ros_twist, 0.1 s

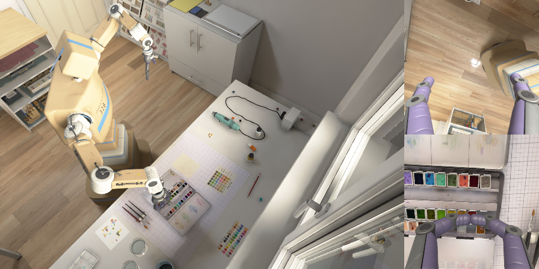R 390 -558 14, 9 -11 -99, -77 -64 0, 0, tips 0 -8 130, 0 4 130. L 370 291 192, 0 0 -100, -34 -94 0, 126, tips 0 75 146, 0 -74 147. Base. Camera 499 -1033 1406, 9 54 -84, 99 -13 2

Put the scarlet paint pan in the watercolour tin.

right_twist: {linear: {x: -0.004, y: 0.000, z: 0.107}, angular: {x: 0.00, y: 0.00, z: 0.00}}
right_gripper: {position: 0.000}
right_thumb: {thumb_x: 0.000, thumb_y: -0.014, thumb_z: 0.000}
right_index: {index_x: 0.000, index_y: 0.028, index_z: 0.011}
left_twist: {linear: {x: 0.000, y: 0.000, z: 0.000}, angular: {x: 0.00, y: 0.00, z: 0.00}}
left_gripper: {position: 0.126}
left_thumb: {thumb_x: 0.000, thumb_y: 0.000, thumb_z: 0.000}
left_index: {index_x: 0.000, index_y: 0.000, index_z: 0.000}
cmd_vel: {linear: {x: 0.000, y: 0.000}, angular: {z: 0.00}}
